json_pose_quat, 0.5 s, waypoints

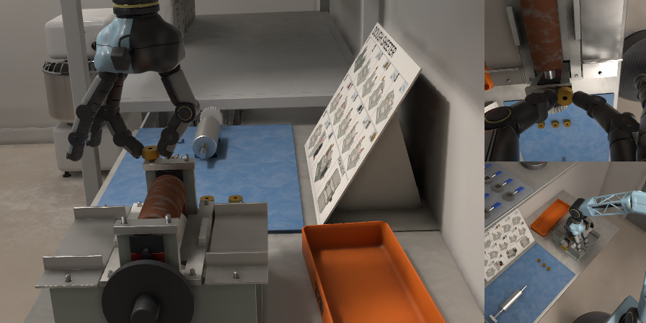R 647 -189 198, 1 1 -100, -100 6 0, 18, tips 0 -22 175, 30 98 175, 0 19 178, -30 94 177. Camera 892 -1083 503, -12 93 -35, 99 11 -4
{"arm": {"position": [0.647, -0.189, 0.198], "rotation": [0.004, -0.686, 0.727, 0.000], "gripper": 0.018, "thumb": [0.000, -0.022, 0.175], "index": [0.030, 0.098, 0.175], "middle": [0.000, 0.019, 0.178], "ring": [-0.030, 0.094, 0.177]}}

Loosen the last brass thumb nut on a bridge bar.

{"arm": {"position": [0.646, -0.191, 0.200], "rotation": [0.004, -0.685, 0.728, -0.001], "gripper": 0.028, "thumb": [0.000, -0.029, 0.175], "index": [0.030, 0.102, 0.173], "middle": [0.000, 0.027, 0.178], "ring": [-0.030, 0.098, 0.175]}}
